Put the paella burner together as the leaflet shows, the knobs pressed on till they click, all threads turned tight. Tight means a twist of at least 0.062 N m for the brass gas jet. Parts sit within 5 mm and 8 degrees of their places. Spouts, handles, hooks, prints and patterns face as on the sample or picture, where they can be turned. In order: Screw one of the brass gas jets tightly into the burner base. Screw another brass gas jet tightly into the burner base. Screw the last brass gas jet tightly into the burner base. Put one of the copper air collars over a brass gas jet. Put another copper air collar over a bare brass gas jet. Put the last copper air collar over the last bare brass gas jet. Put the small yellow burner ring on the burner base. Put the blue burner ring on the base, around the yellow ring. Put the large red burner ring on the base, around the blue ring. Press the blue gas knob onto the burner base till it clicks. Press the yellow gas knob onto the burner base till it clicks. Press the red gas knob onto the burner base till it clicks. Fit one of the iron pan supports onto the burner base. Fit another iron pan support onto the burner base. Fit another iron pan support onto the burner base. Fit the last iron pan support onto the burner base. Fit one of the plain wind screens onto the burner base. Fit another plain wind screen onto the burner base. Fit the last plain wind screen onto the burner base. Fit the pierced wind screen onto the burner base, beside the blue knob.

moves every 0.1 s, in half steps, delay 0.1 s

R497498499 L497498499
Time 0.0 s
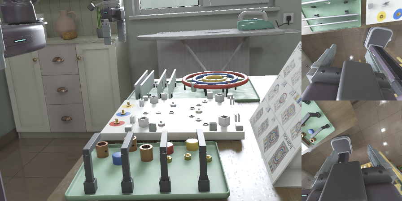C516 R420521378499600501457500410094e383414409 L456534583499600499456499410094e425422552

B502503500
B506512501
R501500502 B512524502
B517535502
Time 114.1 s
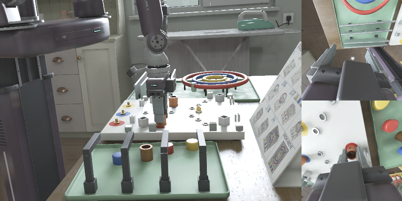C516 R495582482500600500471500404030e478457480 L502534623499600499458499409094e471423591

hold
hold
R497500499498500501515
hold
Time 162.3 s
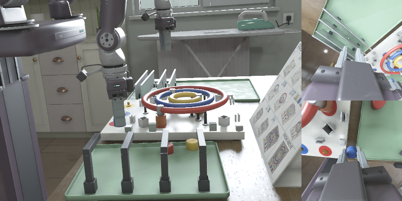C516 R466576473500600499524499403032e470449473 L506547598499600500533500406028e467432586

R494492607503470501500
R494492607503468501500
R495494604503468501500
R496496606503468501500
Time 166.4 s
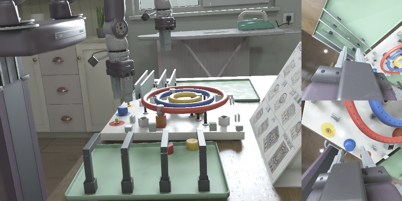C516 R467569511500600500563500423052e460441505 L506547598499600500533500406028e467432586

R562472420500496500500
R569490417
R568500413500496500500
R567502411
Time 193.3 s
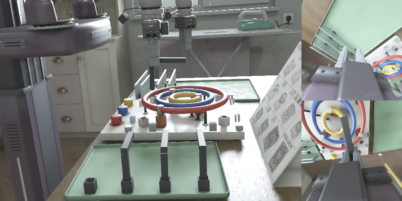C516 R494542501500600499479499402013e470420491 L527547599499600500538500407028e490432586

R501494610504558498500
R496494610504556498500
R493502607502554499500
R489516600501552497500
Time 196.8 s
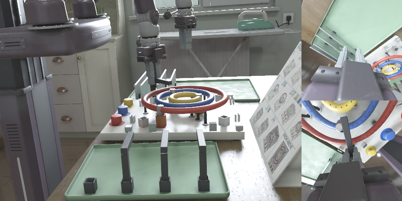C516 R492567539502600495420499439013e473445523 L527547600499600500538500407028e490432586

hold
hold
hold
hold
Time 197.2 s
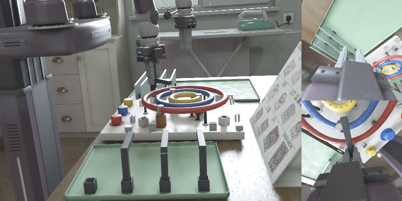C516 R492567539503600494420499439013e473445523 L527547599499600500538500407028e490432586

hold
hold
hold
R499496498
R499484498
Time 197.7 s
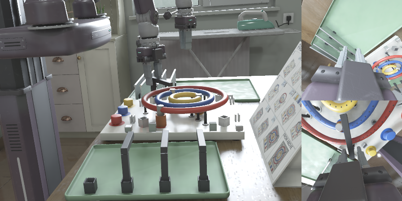C516 R492567539503600494420499439032e473445523 L527547600499600500538500407028e490432586

R499468498
R497444490503502501500
R497424477504504503500
R498426449506508503500
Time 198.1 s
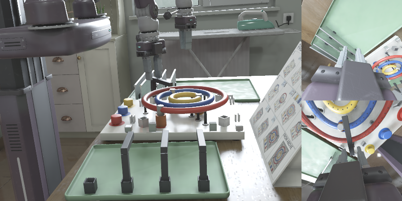C516 R492558538503600496420500440032e470435518 L527547600499600500538500407028e490432586

R499444420507512505500
R500470401506514503500
R501492394501516502500
R499504390498518501500
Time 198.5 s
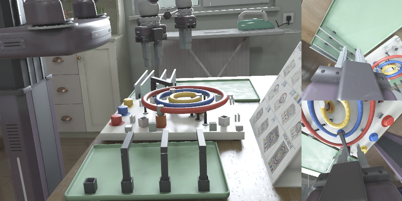C516 R492549521500600501415501448032e472426503 L527547599499600500538500407028e490432586

R499508390497518499495
R500512387497518499500
R500512387498518501500
R500512387498518501500
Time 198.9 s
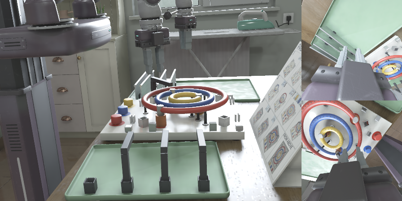C516 R493551497500600501409500460027e477426489 L527547600499600500538500407028e490432586

R500512387497516499500
R499510386499516498500
R500510387500518500500
R500510387498518501500
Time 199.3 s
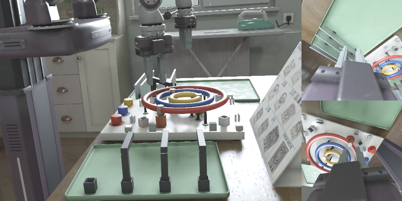C516 R493553474500600501404500472027e480427471 L527547599499600500538500407028e490432586

R497512386497516499500
R497512386497518499500
R500510387500518500500
R500510387500518500500
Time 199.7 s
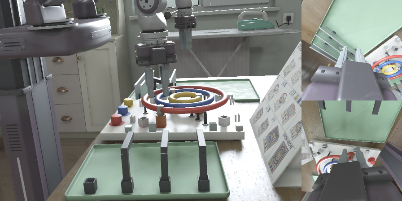C516 R494556450500600501401500484027e480430452 L527547599499600500538500407028e490432586

R497512386497518499500
R497512389496516500500
R498512388498516501500
R499516394498516501500
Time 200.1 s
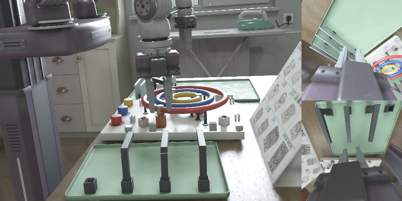C516 R495558427500600501400500497027e476435436 L527547599499600500538500407028e489432586

R498520404498516501500
R498522427498512501500
R498522454498506501500
R500514478497504499500
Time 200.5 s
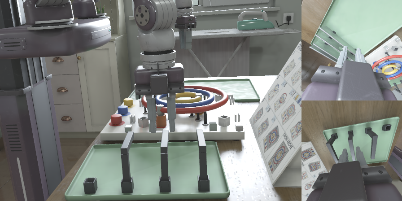C516 R495563409500600502400499507027e475442427 L527547599499600500538500407028e489432586

R498504492497502499500
hold
hold
hold
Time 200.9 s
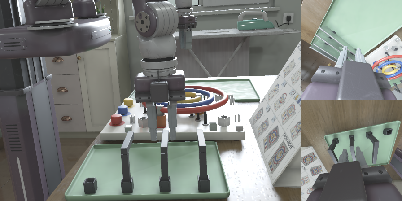C516 R495564407500600501400500508027e475443426 L527547599499600500538500407028e489432586

hold
R499498503
hold
R499498503
hold
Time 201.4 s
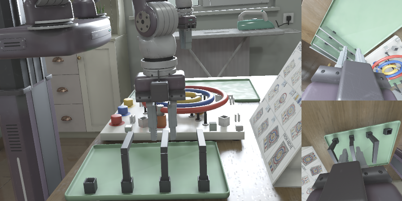C516 R495564407500600500400500508027e475443427 L527547599499600500538500407028e490432586

hold
R498510501
R497522504
R496530502
R498534501
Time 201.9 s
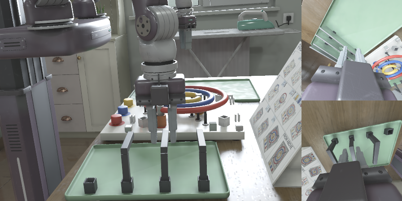C516 R495568407500600500400500508027e476446425 L527547599499600500538500407028e490432586

R498530501
R498524501500500500500
R498512501
hold
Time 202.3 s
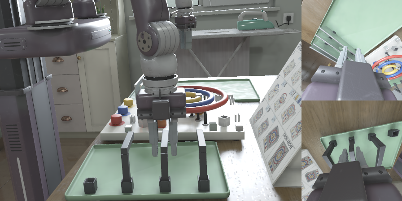C516 R495574407499600501400499508027e478451424 L527547599499600500538500407028e489432586

hold
R498498501500500500472
hold
hold
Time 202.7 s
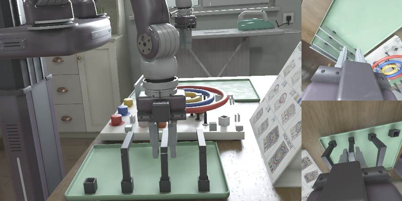C516 R495574407499600501400499508014e478451424 L527547599499600500538500407028e489432586

hold
hold
hold
R500482500
R500462500
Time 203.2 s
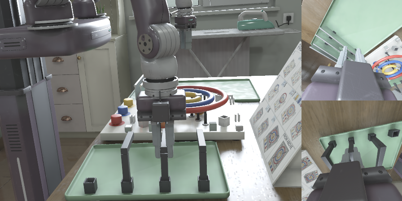C516 R495574407499600501400499508014e478450424 L527547599499600500538500407028e490432586

R498436501
R499414503
R506402515500498500500
R516400530500492500500
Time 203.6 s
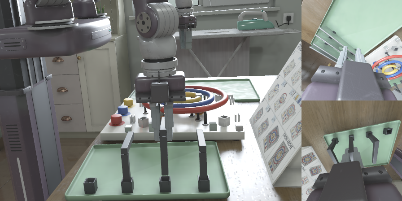C516 R495559408499600500400499507014e473437430 L527547599499600500538500407028e489432586

R532420553503484501500
R545448574503478501500
R556474586503476501500
R557494592504474500500
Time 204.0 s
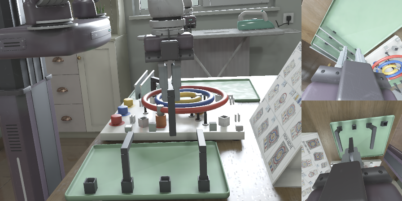C516 R503545420499600501400499495013e475428442 L527547599499600500538500407028e490432586

R557502592504472498500
R557504592504472498500
R557506592504472500500
R557506592506472499500
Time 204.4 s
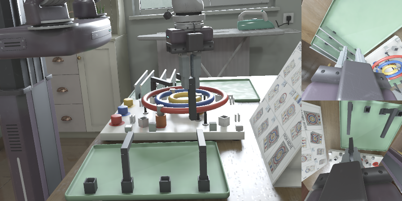C516 R516546440498600502403499475013e483430453 L527547599499600500538500407028e489432586

R556506595505472497500
R555506593504474498500
R557508592504474498500
R555514589504474498500
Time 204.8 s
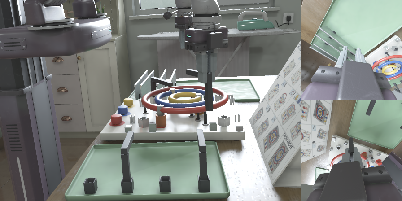C516 R528549460498600504410499456013e490435465 L527547599499600500538500407028e489432586

R549526581504476498500
R542536568504480498500
R527538544504486498500
R510532520
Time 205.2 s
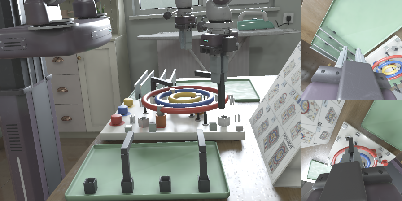C516 R538555476497600505419501442013e497444473 L527547599499600500538500407028e489432586

R501516506502498499500
R498504501
hold
hold
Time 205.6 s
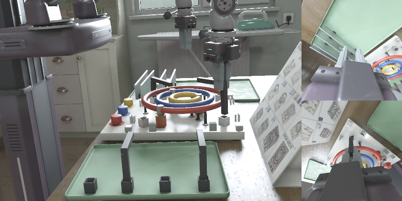C516 R539559477497600506420501440013e498446473 L527547599499600500538500407028e489432586

R499496498
R499498498503500501500
R498498496504500503500
R498498496504500503500
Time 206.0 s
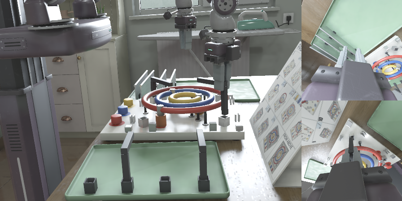C516 R539560477496600507420501440013e498447473 L527547599499600500538500407028e489432586

R498498496504500503500
R496502497502500504500
R497510499
R497520499
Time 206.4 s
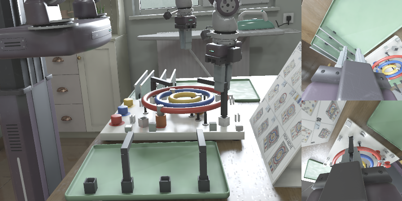C516 R539561476494599508420500440013e499449472 L527547599499600500538500407028e489432586

R497524499
R498522501502500499500
R498516501
R499512498
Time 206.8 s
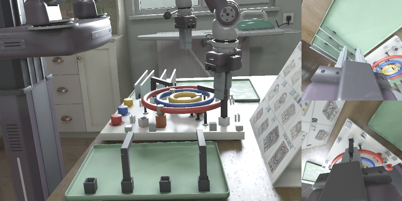C516 R539567477494599509420501440013e501453472 L527547599499600500538500407028e489432586

hold
hold
R498502501500500500519
hold
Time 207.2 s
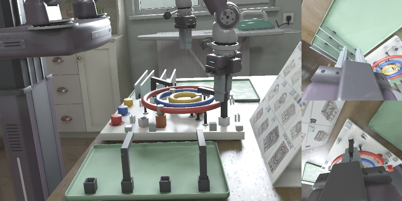C516 R539567477494599508420500440022e501454472 L527547599499600500538500407028e489432586

hold
hold
R497494499
R497480499
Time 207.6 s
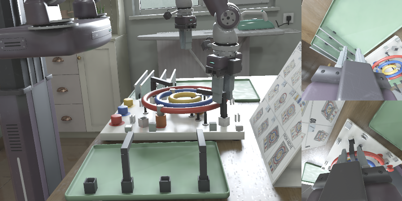C516 R539567477494599509420501440032e501454472 L527547599499600500538500407028e489432586

R496462497
R493438486500504500500
R487424471498508501500
R479434441496516500500
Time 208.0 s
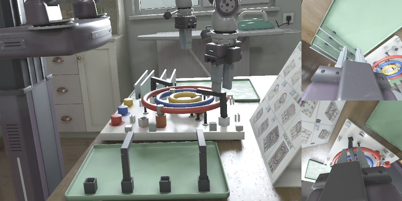C516 R538556474495600508418501443032e497444470 L527547599499600500538500407028e489432586

R469456415494524501495
R462486400494528501500
R462506396494530501500
R461516394494530501500
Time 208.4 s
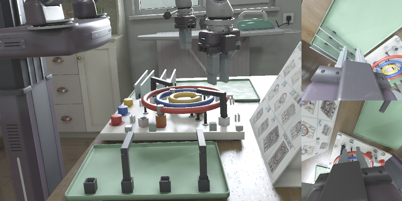C516 R531551454496600505408499460027e491439460 L527547599499600500538500407028e489432586

R461518394492530502500
R460520392491530500500
R461520394490530498500
R462520396492530497500
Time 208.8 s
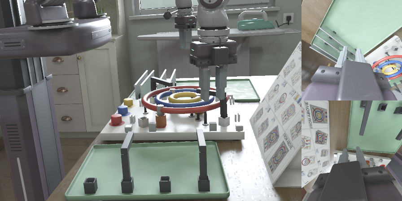C516 R524555431497600501402497482027e488441447 L527547599499600500538500407028e489432586

R460522397493530499500
R462526400493528499500
R468526413493524499500
R476526436495518498500
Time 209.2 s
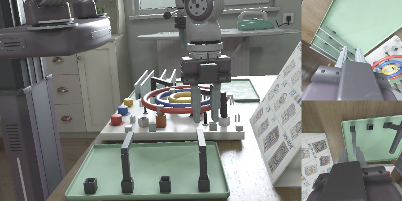C516 R516561410498600497400498502027e485446434 L527547599499600500538500407028e489432586

R482524462495512498500
R491516482
hold
hold
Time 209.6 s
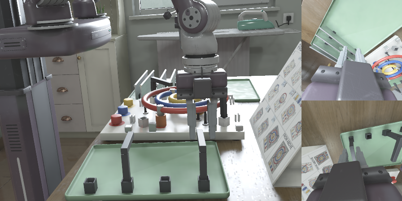C516 R515565405498600496400499508027e484449431 L527547599499600500538500407028e489432586

hold
R498508501
R498520501
R498528501
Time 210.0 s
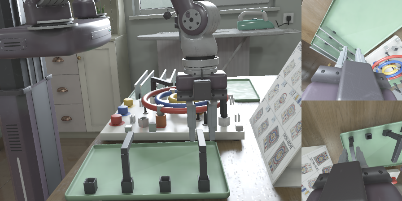C516 R514567405498600495400499508027e485451431 L527547599499600500538500407028e489432586

R498532501
R498530501
R498522501
R498512501
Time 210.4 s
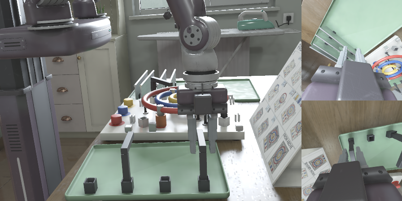C516 R514573405498600495400499508027e486456430 L527547599499600500538500407028e489432586

hold
hold
R498498501500500500472
hold
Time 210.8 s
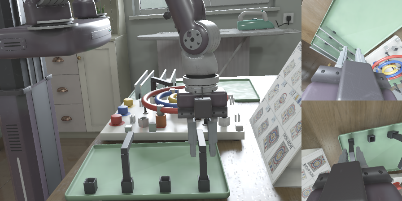C516 R514574405498600495400499508019e486457430 L527547599499600500538500407028e489432586

R498498501
hold
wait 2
R498480501
R498460501
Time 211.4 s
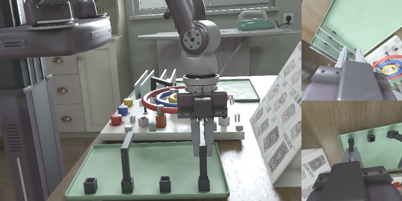C516 R514573405498600495400499507013e486456430 L527547599499600500538500407028e489432586

R499432503
R500410509500498500500
R505402527500488500500
R511404548501476502500
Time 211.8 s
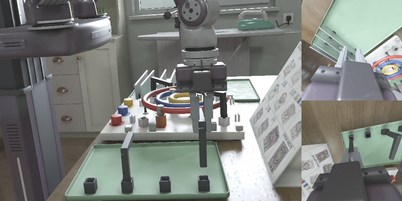C516 R515556408499600495400499504013e482442435 L527547599499600500538500407028e489432586

R517424572501464502500
R524446589503454501500
R525466600504448503500
R526478606504446503500
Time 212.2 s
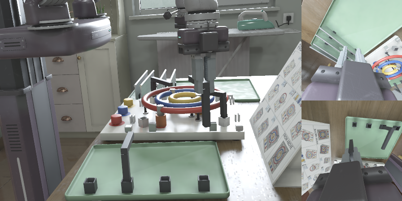C516 R520544426499600495404498472013e481432447 L527547599499600500538500407028e489432586

R527484608504444503500
R527484608504444503500
R528482607503444501500
R527484608503444501500
